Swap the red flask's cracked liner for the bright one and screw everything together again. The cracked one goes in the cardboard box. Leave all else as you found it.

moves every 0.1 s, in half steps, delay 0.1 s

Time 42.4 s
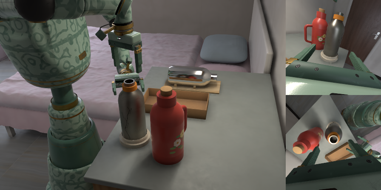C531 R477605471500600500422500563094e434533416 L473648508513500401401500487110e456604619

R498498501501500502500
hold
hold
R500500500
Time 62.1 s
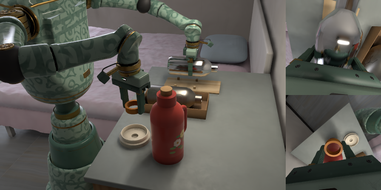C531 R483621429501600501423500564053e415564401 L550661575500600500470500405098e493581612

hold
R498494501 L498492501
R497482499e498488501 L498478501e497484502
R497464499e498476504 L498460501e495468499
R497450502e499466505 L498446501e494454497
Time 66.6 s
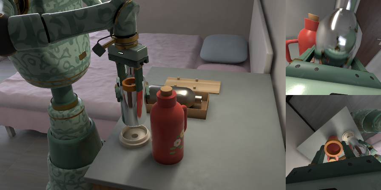C531 R483601429501600501423500564053e414547403 L479635465513501401401499487098e460608586

L496528498e494502482
L498516501
L498508501
hold
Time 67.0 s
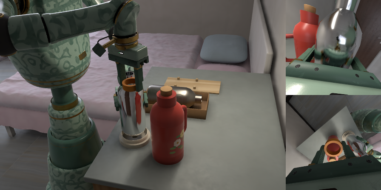C531 R483601429501600501423500564053e414547403 L478640465513500401401500487098e459609583

hold
hold
L498500501501500497500
L497506499
L497512499499500498500
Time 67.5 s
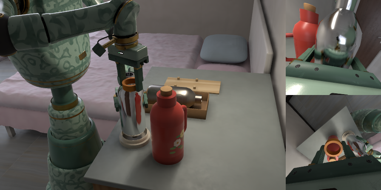C531 R483601429501600501423500564053e414547403 L478641465513500401401501487098e458609583

L498518501
L499522503
L501522502
L500518500
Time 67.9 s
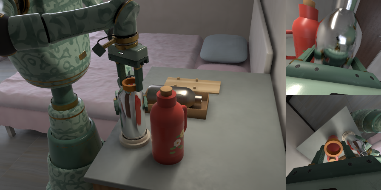C531 R483601429501600501423500564053e414547403 L478645465513500401401501487098e458609580

L500512500
L498506501
hold
hold
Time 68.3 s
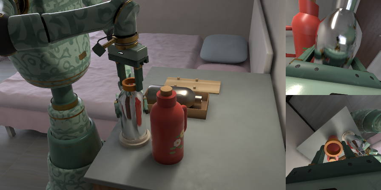C531 R483601429501600501423500564053e414547403 L478647464513499401401501487098e457609579

hold
L498504501502500499512
hold
hold
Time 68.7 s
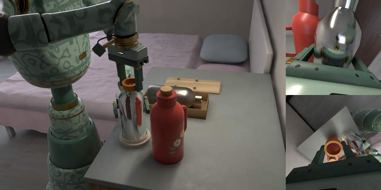C531 R483601429501600501423500564053e414547403 L478648464513500401401501487110e457609579

hold
R498496513 L500498507
R498492532 L496498521
R497486558 L495500540
R494482585 L492500558
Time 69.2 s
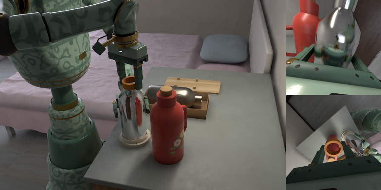C531 R482600433501600501423500564053e416546404 L478648467513500401401502487110e457610584

R493478599498500501500 L490500566
R493478604 L490498566
R494478601 L491498568
R491478600 L491496572498500501500
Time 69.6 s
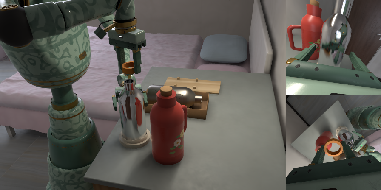C531 R481595454501600500423501564053e426542409 L476648481513501401401502487110e457610599

R493480587501500502500 L490494578
R495486566 L487490584
R496490541 L488488579498500501500
R498494520 L492490561
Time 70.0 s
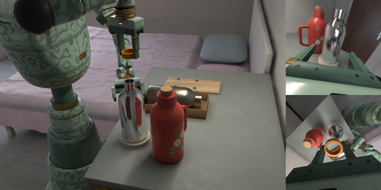C531 R480592471500600500423500564053e434538415 L474647499514500401401501486110e456606615

R500498507 L495494535
L497498515500502500500
hold
hold
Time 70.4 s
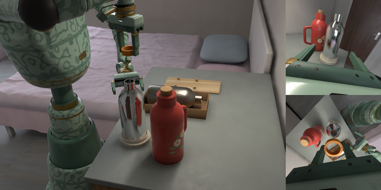C531 R480592473500600500423500564053e435538416 L473646505513500401401500487110e456604619

hold
R497508499
R495520499
R491540496
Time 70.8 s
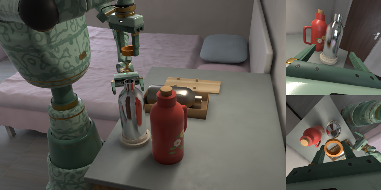C531 R480593473500600500423500564053e434539416 L473646505513500401401500487110e456604619

R490556494
R490568494
R490574494
R491568496
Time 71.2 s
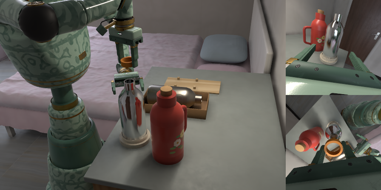C531 R478604472500600500423500564053e433546415 L473646505513500401401500487110e456604619

R495558499
R497546499
R499536498
R500530500
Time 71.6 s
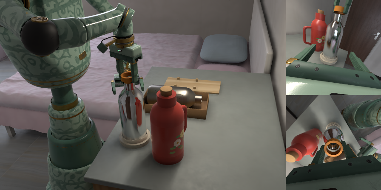C531 R477618471500600500423500564053e432555415 L473646505513500401401500487110e456604619

R500526500e498524504
R498522501
R499520498
R499514498
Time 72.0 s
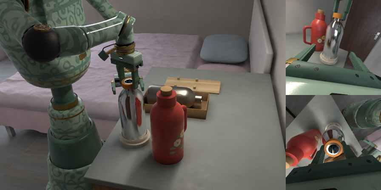C531 R477623471500600500423500564053e431559415 L473646505513500401401500487110e456604619

R498508501
hold
hold
hold
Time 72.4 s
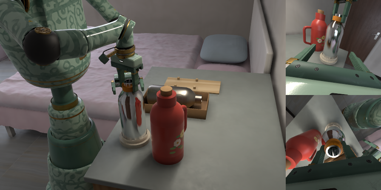C531 R477625471500600500423500564052e431560415 L473646505513500401401500487110e456604619

R500498500500500500525
hold
hold
hold
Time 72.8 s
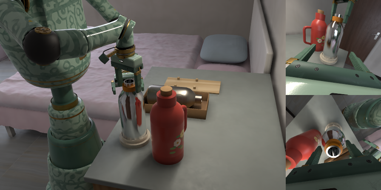C531 R477625471500600500423500564077e431560415 L473646505513500401401500487110e456604619

R500494500500500500516
R498484501
R498466501
R500444500
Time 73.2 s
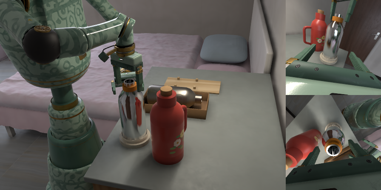C531 R477622471500600500423500564093e431559415 L473646505513500401401500487110e456604619

R504432495500494500500
R513430490500482500500
R526442480498464501500
R544462468498442501500
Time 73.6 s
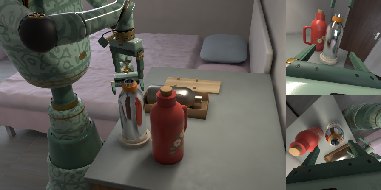C531 R480607469500600500415500552093e432550414 L473646505513500401401500487110e456604619

R559480458500426500500
R567492452500416500500
R569498448499410498500
R571500447499406498500
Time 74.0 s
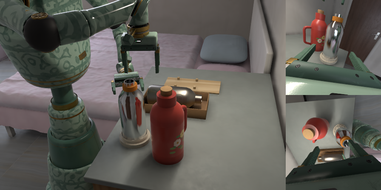C531 R494604459500600501400500494093e435553417 L473646505513500401401500487110e456604619

R566500450497412499500
R559500454497422499500
R546500464499442498500
R529500478499462498500
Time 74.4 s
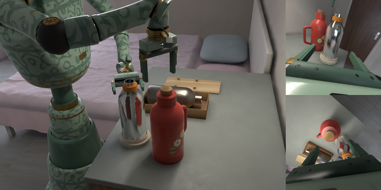C531 R506604449499600501420499441093e440556422 L473646505513500401401500487110e456604619

R515502489498480497500
R506502494498492497500
hold
R502498499500500500500
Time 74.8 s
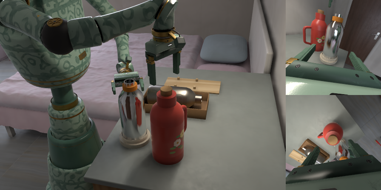C531 R508605448500600500426500433093e441557424 L473646505513500401401500487110e456604619

hold
hold
hold
R498514501
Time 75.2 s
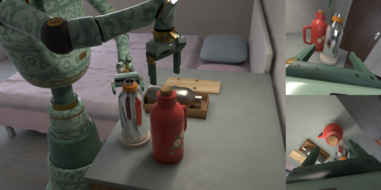C531 R509605448500600500426500433093e441557424 L473646505513500401401500487110e456604619

R500532500
R502550499
R500560500
R500562500
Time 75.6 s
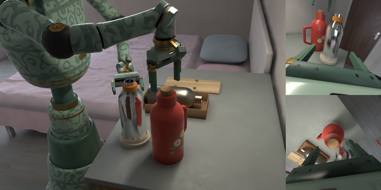C531 R509613448500600500426500433093e441560425 L473646505513500401401500487110e456604619

R500556500
R500546500
R499534498
R500524500
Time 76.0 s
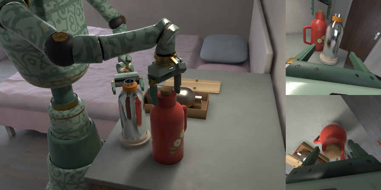C531 R509625447500600500426500433093e440568427 L473646505513500401401500487110e456604619

R498516501
R500508500
hold
hold
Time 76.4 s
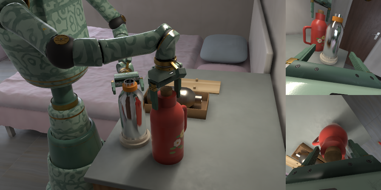C531 R509627447500600500426500433093e440569427 L473646505513500401401500487110e456604619

R498498501500498500460
R498498501500500500460
R500498500500500500460
R500500500500500500460
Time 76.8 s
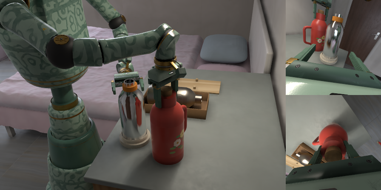C531 R509627448500600500426500433065e440569427 L473646505513500401401500487110e456604619

R500500500499500498490
R500500500499500498490
R499500498500500500490
hold
hold
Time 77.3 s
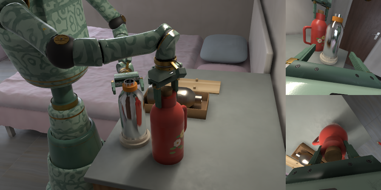C531 R509627447500600500426500433065e440569427 L473646505513500401401500487110e456604619

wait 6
R497488499
R497474499
R501446502
R499422503
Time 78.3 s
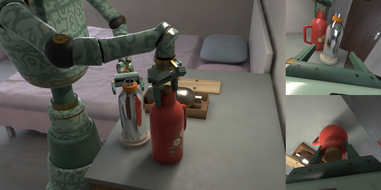C531 R509624447499600500426500433065e440566426 L473646505513500401401500487110e456604619

R498402501
R498392501
R500386500
R501386502
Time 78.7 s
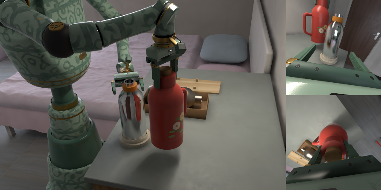C531 R509603447499600500426499433065e441554424 L473646505513500401401500487110e456604619

R499386503
R498388504502496499500
R494388506501486497500
R489388509499474498500
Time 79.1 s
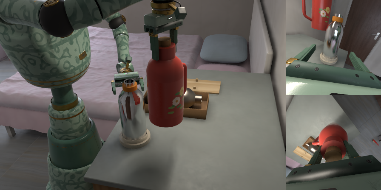C531 R509579448500600500428500431065e442540424 L473646505513500401401500487110e456604619

R478398518500458500500
R467410526500444500500
R451436538499438498500e476448486
R434458550499434498500e469456479
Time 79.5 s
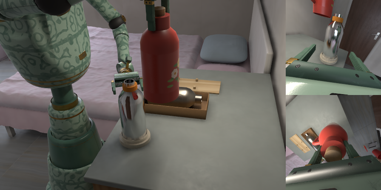C531 R504561451500600500450500414065e442530424 L473646505513500401401500487110e456604619

R421478558501432502500e467472475
R415492564501434502500e473484478
R420498561501440502500e476484484
R431498552501448502500e482484490
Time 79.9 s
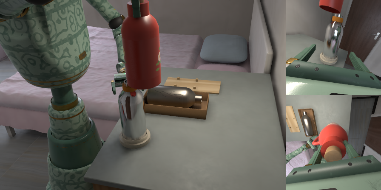C531 R487556464501600499502499400065e434523419 L473646505513500401401500487110e456604619

R451498538501462502500 L500498500
R469498525501476502500
R484498512
hold
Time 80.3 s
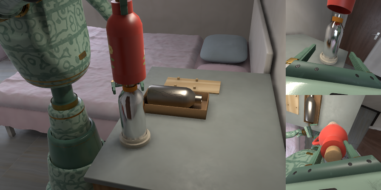C531 R477556471500600500526500404065e433522418 L473646505513500401401500487110e456604619

R498498501
hold
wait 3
R499498503
hold
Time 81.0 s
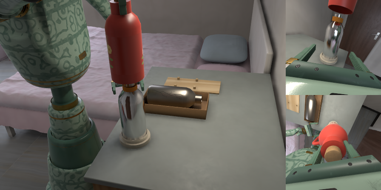C531 R477556471500600500527500404065e433522418 L473646505513500401401500487110e456604619

hold
hold
R498506501
R498520501
R500540500
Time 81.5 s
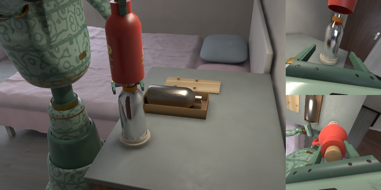C531 R477556472500600500527500404065e433522418 L473646505513500401401500487110e456604619

R500558500
R499570498
R499574498
R498574501
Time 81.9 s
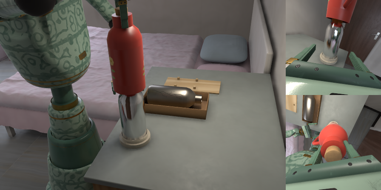C531 R477571471500600500527500404065e434534416 L473646505513500401401500487110e456604619

R498574501
R500578500
R500582500
R498584501
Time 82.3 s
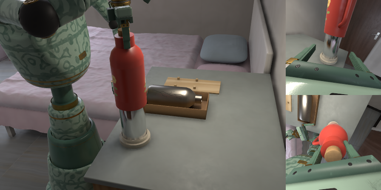C531 R477588472500600500527500404065e434547415 L473646505513500401401500487110e456604619

R497586499e489572502
R497584499
R500578500
R500562500
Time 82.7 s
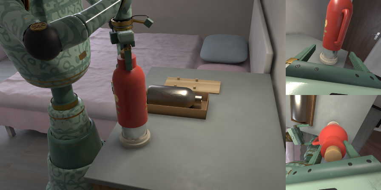C531 R477606471500600500527500404065e431562416 L473646505513500401401500487110e456604619

R498546501
R498528501
R500514500
R500504500
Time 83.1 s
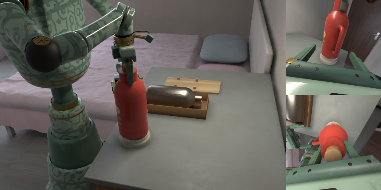C531 R477616471500600500527500404065e430567417 L473646505513500401401500487110e456604619

hold
hold
R500498500
R500502500
R500506500
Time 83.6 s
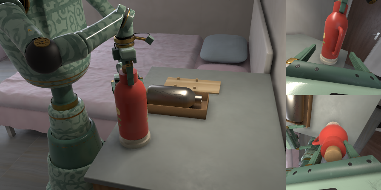C531 R477616471500600500527500404065e430567417 L473646505513500401401500487110e456604619

R500510500
R500512500
R499512498
R499510498
